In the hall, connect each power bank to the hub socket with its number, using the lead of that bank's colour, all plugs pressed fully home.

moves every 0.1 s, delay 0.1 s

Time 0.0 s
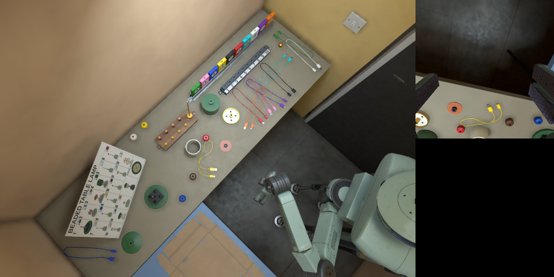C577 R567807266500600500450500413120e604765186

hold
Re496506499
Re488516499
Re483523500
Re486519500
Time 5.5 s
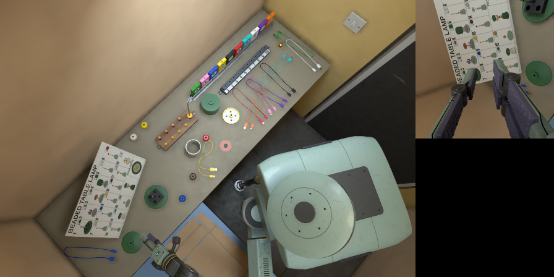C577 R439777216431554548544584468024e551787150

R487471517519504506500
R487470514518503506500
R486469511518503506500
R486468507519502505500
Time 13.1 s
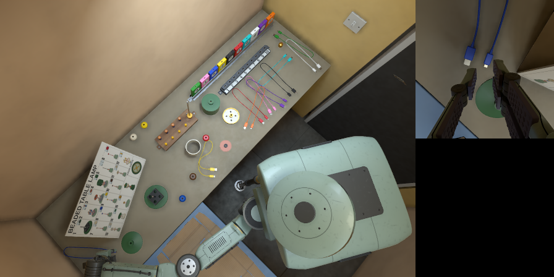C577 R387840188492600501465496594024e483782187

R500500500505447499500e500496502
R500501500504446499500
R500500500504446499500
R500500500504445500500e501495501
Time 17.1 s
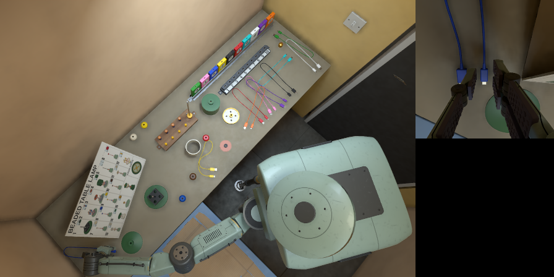C577 R382851190493600502518500598024e476784196

R500507500
R500503500
hold
R500501500500500500488
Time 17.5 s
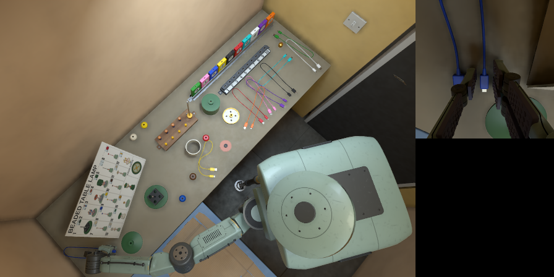C577 R382854190492600502518500598024e476785196

hold
hold
hold
hold
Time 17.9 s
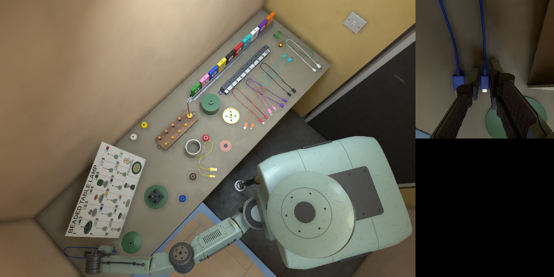C577 R382854190492600502518500598013e476785195

R500504500
R500507500
R500508500
R500508500500500500494
R500507500500500500494
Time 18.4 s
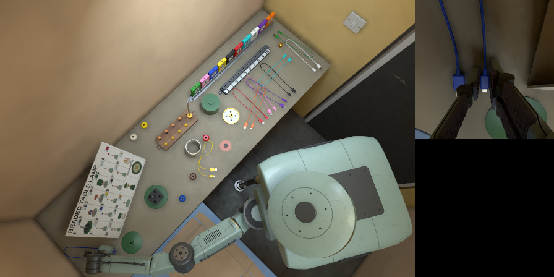C577 R382854190492600502518500598013e476785195

R500506500500500500494
R500505500
hold
hold
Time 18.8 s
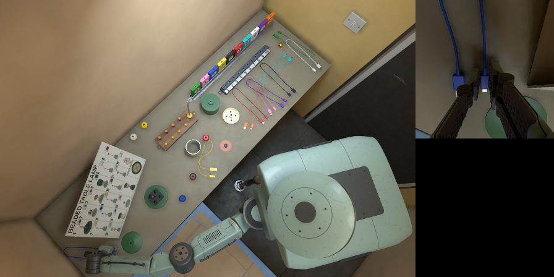C577 R382854190492600502518500598012e476785195

hold
hold
R500496499500503500500
R501486499499506500500e501490502
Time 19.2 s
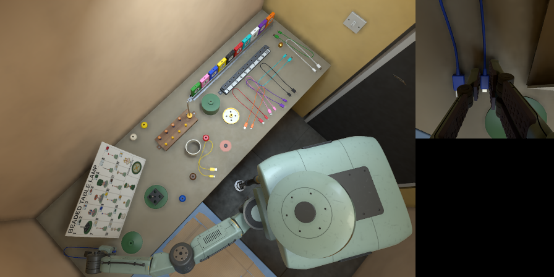C577 R382854190492600502520500598012e476785195

R501473499499508500500
R501466500499509500500
R501466500500510500500
R503465499499511499500
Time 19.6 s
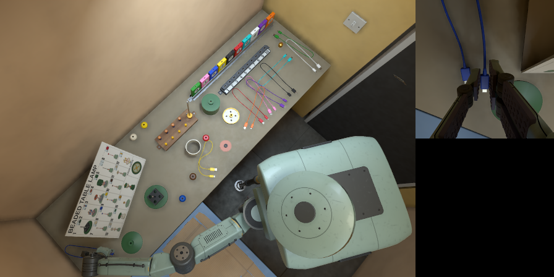C577 R382841190492600501533501595012e477779197

R509460498499513499500
R515454497499516498500e508476501
R518453495499517497500
R517453495499518497500
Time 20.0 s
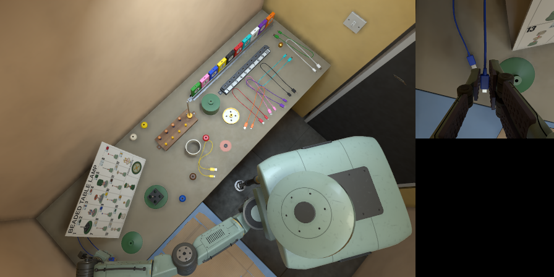C577 R387824188494600501551502586012e480773197

R518454496499518497500
R518455496499517497500
R518453495499517497500
R516457497499520497500
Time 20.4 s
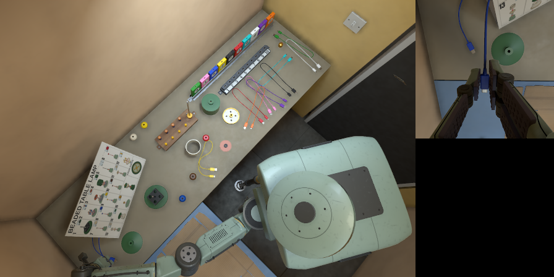C577 R395803186498600501572501569012e483765198

R510473498499534498500e499493512
R503493500499547499500e499497504
R500501500500553500500
R500502499500554500500
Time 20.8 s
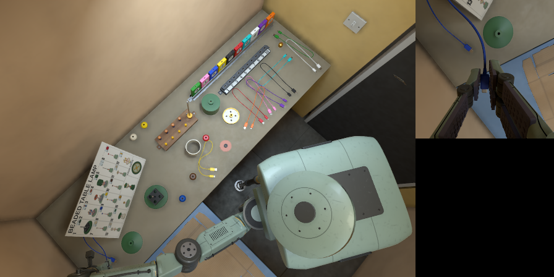C577 R398794186500600500600500508012e482762201

R500500499500554500500
R500500501500554500500e499500501
R499501501500554500500
R500500500500554500500
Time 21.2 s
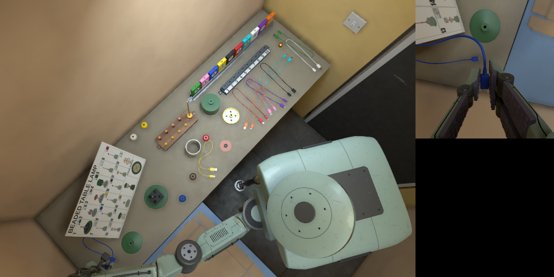C577 R398794186500600500574500433012e482762201

R500500500500555500500
R500501500500554500500e500500500
R500500500500555500500
R500499500500555500500
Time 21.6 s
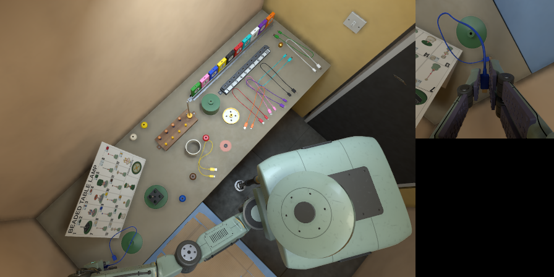C577 R398794186500600500510500401012e482763201

R500500500500554500500
R500500500499555500500
R500500500499554500500e501499499
R500500500500553500500
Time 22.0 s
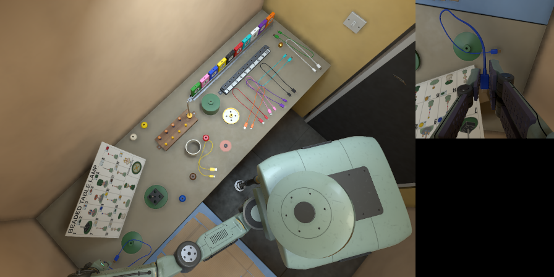C577 R398794186500600500426500433012e482764200

R500500500500554500500
R500501500500555500500
R500501500500555500500e499499501
R500500500500550500500
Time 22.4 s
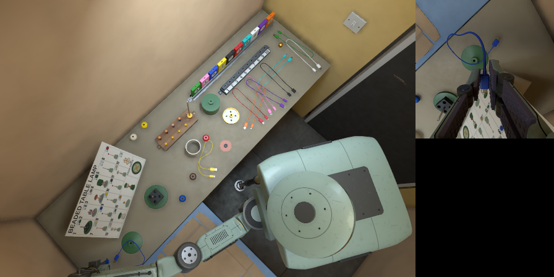C577 R398794186500600500400500510012e482764200

R500499500500531500500
hold
hold
R500499500500500500500
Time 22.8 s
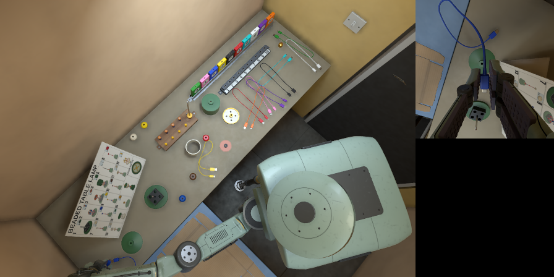C577 R398794186500600500407500536012e482764200

hold
R500500500
hold
hold
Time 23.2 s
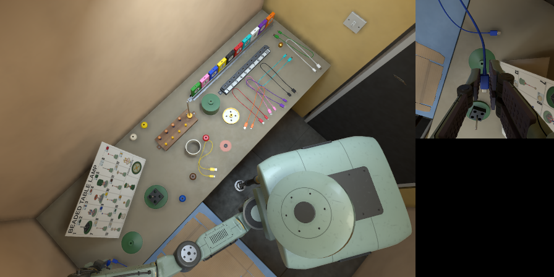C577 R398794186500600500407500536012e481764201

hold
hold
hold
hold
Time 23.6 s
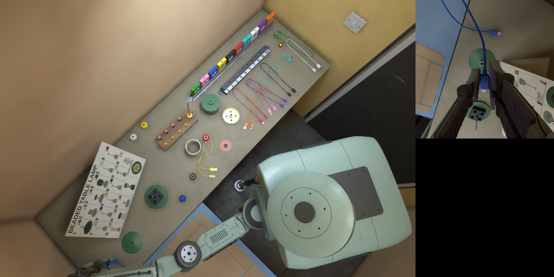C577 R398794186500600500407500536012e481764201

hold
hold
hold
hold
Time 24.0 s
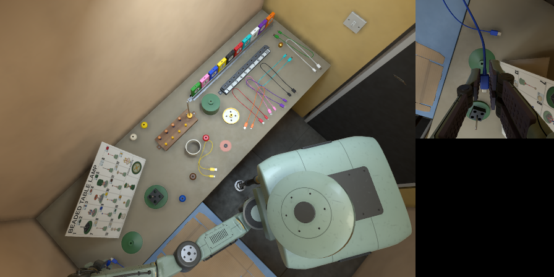C577 R398794186500600500407500536012e481764201

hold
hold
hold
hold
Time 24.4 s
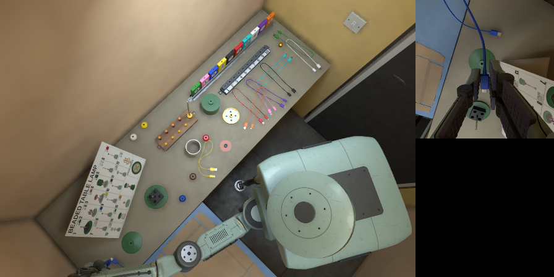C577 R398794186500600500407500536012e481764201

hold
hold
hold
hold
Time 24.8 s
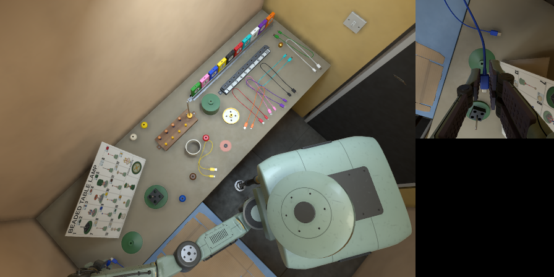C577 R398794186500600500407500536012e481764201

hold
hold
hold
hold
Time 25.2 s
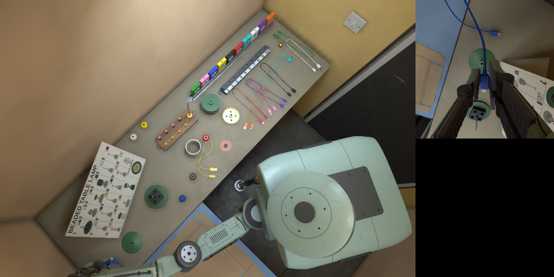C577 R398794186500600500407500536012e481764201

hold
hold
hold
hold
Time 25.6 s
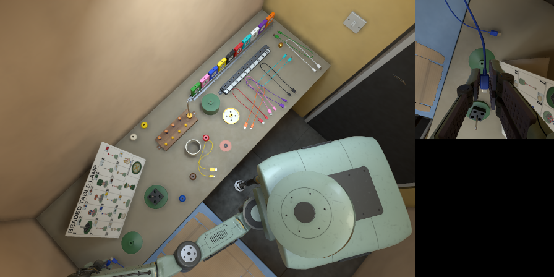C577 R398794186500600500407500536012e481764201

R501488500499504503500
R504474499497507506500
R507462497495510508500
R507455497495513509500
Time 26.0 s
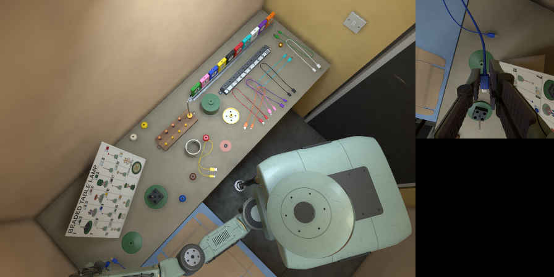C577 R400784185492600496411495545012e487758197

R507454498495513510500
R508453498494513510500e519486489
R510453499494513510500e515493487
R511454499494513510500e514495488
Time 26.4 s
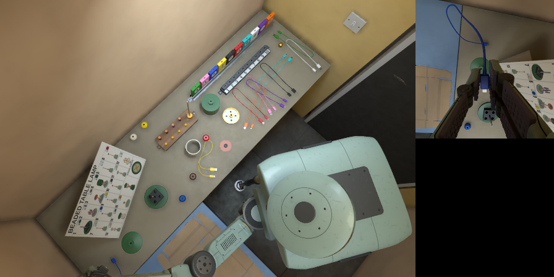C577 R403763185476597491423487563012e495752193

R514455501494513510500e516495488
R519456504494513510500e519495485
R525461509494513510500e525496479
R530467512495514510500e530498475
